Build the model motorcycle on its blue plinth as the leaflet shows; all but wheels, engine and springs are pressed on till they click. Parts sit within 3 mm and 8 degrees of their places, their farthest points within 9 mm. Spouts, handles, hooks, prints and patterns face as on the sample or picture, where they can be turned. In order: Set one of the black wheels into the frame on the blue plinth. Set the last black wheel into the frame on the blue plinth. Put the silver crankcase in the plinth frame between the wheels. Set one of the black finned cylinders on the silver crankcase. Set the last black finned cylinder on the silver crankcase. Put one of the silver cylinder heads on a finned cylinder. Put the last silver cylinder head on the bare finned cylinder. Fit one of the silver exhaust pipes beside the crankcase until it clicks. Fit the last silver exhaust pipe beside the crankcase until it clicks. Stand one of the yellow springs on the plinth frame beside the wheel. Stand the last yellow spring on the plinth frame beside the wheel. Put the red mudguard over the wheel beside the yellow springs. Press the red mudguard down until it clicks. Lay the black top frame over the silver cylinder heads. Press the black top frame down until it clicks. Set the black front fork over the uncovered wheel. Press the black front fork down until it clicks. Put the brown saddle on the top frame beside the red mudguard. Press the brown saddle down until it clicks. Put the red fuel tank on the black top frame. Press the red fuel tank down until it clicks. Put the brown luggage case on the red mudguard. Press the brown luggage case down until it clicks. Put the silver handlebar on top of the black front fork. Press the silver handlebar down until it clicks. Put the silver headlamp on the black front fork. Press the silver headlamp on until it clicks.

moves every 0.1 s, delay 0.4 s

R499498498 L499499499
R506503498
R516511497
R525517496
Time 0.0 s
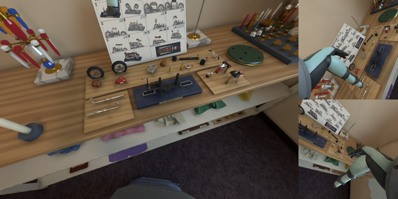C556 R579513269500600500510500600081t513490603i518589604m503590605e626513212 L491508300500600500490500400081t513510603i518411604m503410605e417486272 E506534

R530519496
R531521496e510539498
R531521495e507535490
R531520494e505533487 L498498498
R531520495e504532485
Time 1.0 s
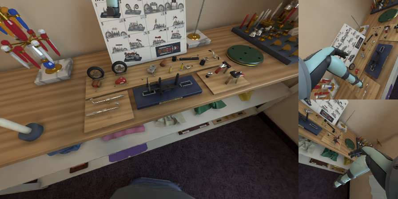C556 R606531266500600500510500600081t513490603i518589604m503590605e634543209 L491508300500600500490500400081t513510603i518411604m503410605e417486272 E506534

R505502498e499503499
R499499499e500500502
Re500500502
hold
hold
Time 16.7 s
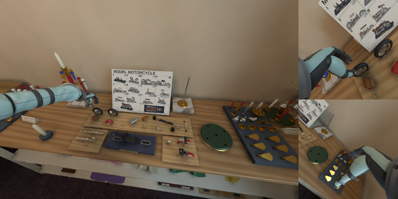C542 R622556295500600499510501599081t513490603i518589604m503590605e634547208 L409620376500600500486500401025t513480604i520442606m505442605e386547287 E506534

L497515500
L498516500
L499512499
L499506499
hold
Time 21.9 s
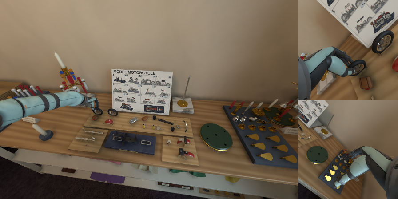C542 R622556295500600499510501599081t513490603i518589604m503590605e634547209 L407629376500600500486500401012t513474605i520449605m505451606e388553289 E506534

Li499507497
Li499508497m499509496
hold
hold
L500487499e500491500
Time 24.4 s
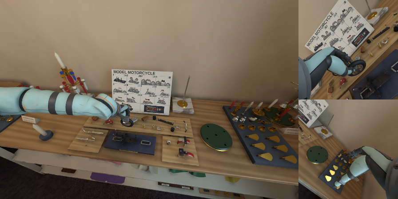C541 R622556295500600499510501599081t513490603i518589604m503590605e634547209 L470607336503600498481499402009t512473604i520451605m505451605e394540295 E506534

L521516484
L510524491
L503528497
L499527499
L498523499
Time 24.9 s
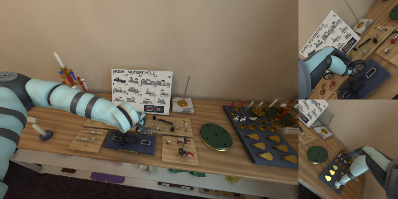C542 R622556295500600499510501599081t513490603i518589604m503590605e634547209 L491607322504600497479498402009t512473604i520451605m505451605e411539305 E506534

L499513499
L499503499
L499499499
hold
hold
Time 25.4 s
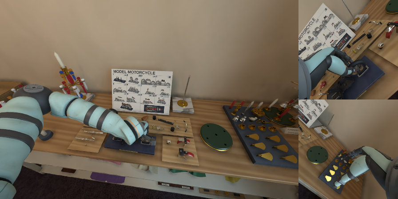C542 R622556295500600499510501599081t513490603i518589604m503590605e634547209 L493621321504600496479497402009t512473604i520451605m505451605e416550308 E506534

hold
hold
L498498499
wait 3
L499502501501498500500
L499505502501496500500
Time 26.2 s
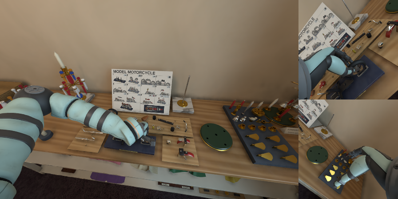C542 R622556295500600499510501599081t513490603i518589604m503590605e634547209 L492622321504600496479497402009t512473604i520451605m505451605e416551308 E506534

L499505501
L499505500
L499505499
L499505499
hold
hold
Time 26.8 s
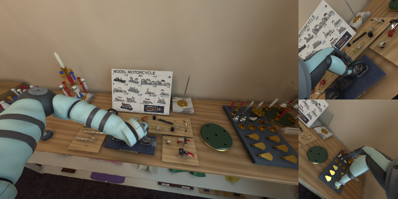C542 R622556295500600499510501599081t513490603i518589604m503590605e634547209 L492623322504600497482498402009t512473604i520451605m505451605e417553308 E506534

L499500499t501488496i499505498m500507497
Lt500496499i500502499m500503499
Lt500501500i500499500m500499500
Lt500501500i500499500
Lt500501500i500498500m500498500
Lt500502500i500497500m500497500
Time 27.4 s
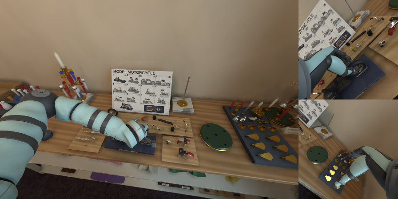C542 R622556295500600499510501599081t513490603i518589604m503590605e634547209 L492626322504600497482498402010t512473605i520451605m505451605e417554308 E506534

Lt500503500i500496500m500496500
Lm500496500
Lt501501500
Lt501499500
hold
hold
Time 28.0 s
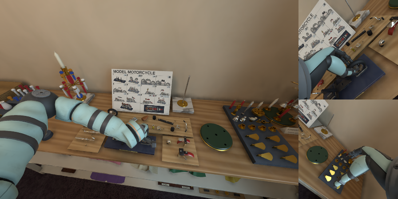C542 R622556295500600499510501599081t513490603i518589604m503590605e634547209 L492626322504600497482498402016t512476605i520447605m505448606e417554308 E506534

L499498499
L499492499
L499487499
L499485499
L499486499
L499492499
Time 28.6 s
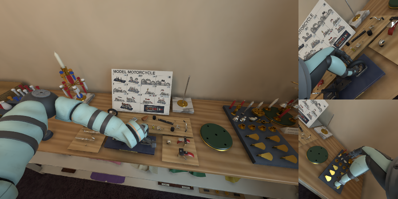C542 R622556295500600499510501599081t513490603i518589604m503590605e634547209 L492626322504600497482498402019t513477605i520445605m505445606e417554308 E506534

hold
hold
L488495508500499497500t500502500i500497500m500498500e486495494
L477493517499499494500t500504500i500496500m500496500e470493487
L467496525499499491500t500503500e459496480
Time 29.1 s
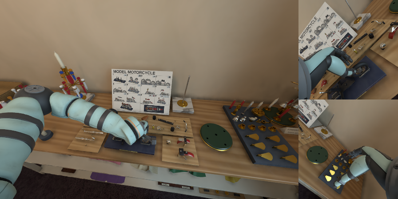C542 R622556295500600499510501599081t513490603i518589604m503590605e634547209 L492620322504600497482498402019t513476605i520445605m505445606e416550308 E506534

L461500530499499490500
L459501532499499489500
L459502532499499489500
L459502532498499489500
L460502532498499489500
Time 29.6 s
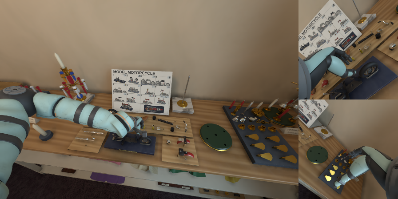C541 R622556295500600499510501599081t513490603i518589604m503590605e634547209 L484619329512599496484498401025t512479605i520442605m505442606e404549303 E506534

L460503532499499488500e489493489
L461503530499499489500
L466501526499499491500
L472499523500499492500e502499502
L475499522501499493500
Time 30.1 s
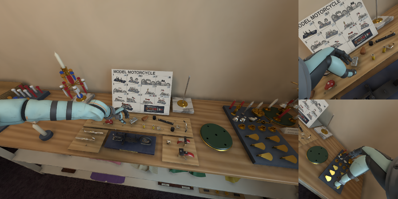C542 R622556295500600500510501599081t513490603i518589604m503590605e634547209 L462621347532594493485498401026t512480605i520442605m505441606e388547290 E506534

L470502525500499492500
L463503528499500490500
L465502526499500490500
L473501521500499492500
L485500512501499495500
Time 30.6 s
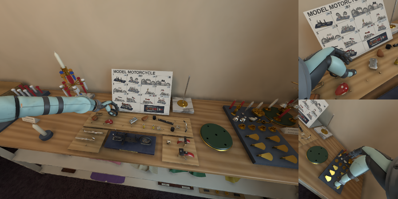C542 R622556295500600499510501599081t513490603i518589604m503590605e634547209 L445622362548587493487499401026t512480605i520442605m505441606e386547288 E506534

L495499503
hold
hold
hold
hold
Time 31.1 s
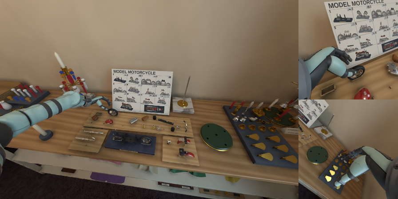C542 R622556295500600499510501599081t513490603i518589604m503590605e635547208 L430623374561579492487500401026t512480605i520442605m505441606e387566286 E506534

hold
L501498499
L501498498
hold
hold
hold
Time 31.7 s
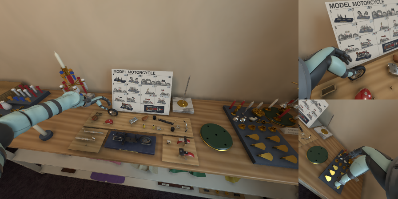C542 R622556295500600499510501599081t513490603i518589604m503590605e634547209 L430623374561579492487500401026t512480605i520442605m505441606e387566286 E506534

L500508499500499500500e503511499
L500516498500498500500e504519498
L499516498
L499512498
L500506498
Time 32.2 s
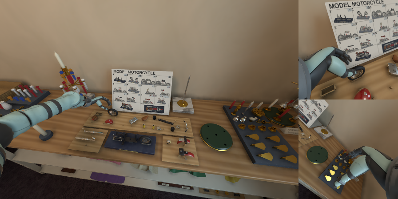C542 R622556295500600499510501599081t513490603i518589604m503590605e634547209 L430623374561579493488500401026t512480605i520442605m505441606e387566286 E506534

hold
hold
Lt500496500i500502500m500504500
Lt500493500i500504500m500506500
Li500504500m500506500
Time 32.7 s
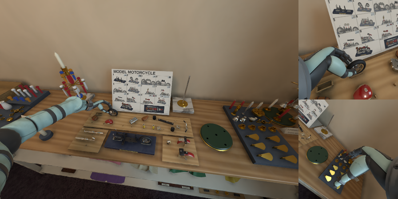C542 R622556295500600499510501599081t513490603i518589604m503590605e634547209 L430630374561579493489500401026t512480605i520442605m505441606e389573286 E506534

Lt500495499i500504500m500506499
Lt500495499i500504500m500506499
Lt500496500i500504500m500505500
Lt500501500i500505500m501500500
Li500505500m500499499
L500499499t501493498i499502499m500504498
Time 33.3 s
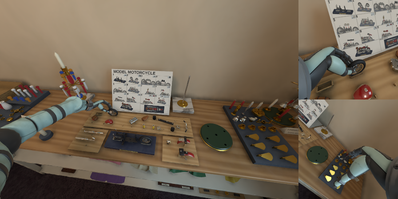C542 R622556295500600499510501599081t513490603i518589604m503590605e634547209 L430630374561579493489500401013t513473604i520446605m505448605e389573286 E506534

Lt502485495i499503498m499507497
Lt502481494i499505498m499509497
Li499507498
hold
Lt501485494m500509496
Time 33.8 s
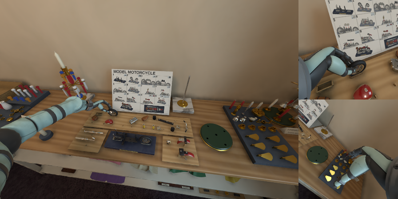C542 R622556295500600499510501599081t513490603i518589604m503590605e634547209 L430630374561579493489500401011t513473604i520450605m505450605e389573286 E506534

Li498507497
L500497499
L500487498
L501475496
L505472484
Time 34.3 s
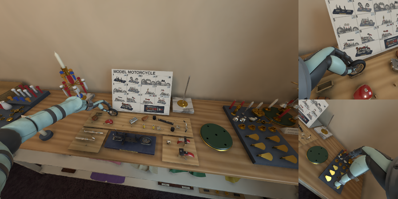C542 R622556295500600499510501599081t513490603i518589604m503590605e634547209 L430630374561579493489500401009t513471604i520449605m505450605e389573286 E506534

L510474472500501499500
L513477462
L515479457500502498500
L516480456
L516481456499503498500
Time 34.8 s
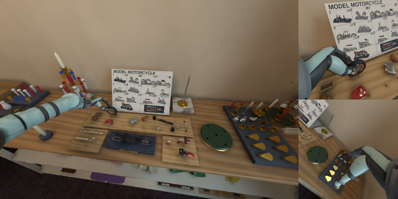C542 R622556295500600499510501599081t513490603i518589604m503590605e634547208 L432621369561579494489500401009t513471604i519449605m505450605e384566283 E506534

L517480455499503498500
L517480455500502498500
L516483457500502498500e495473482
L515491461e498479488
L511507475499502499500e500495498
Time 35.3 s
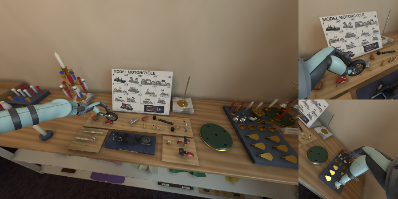C542 R622556295500600499510501599081t513490603i518589604m503590605e634547209 L440611346563577492486501401009t513471604i519449605m505450605e374551270 E506534

L506522489e502508508
L502527496
L501523499
L500513499t500485495m500509496
hold
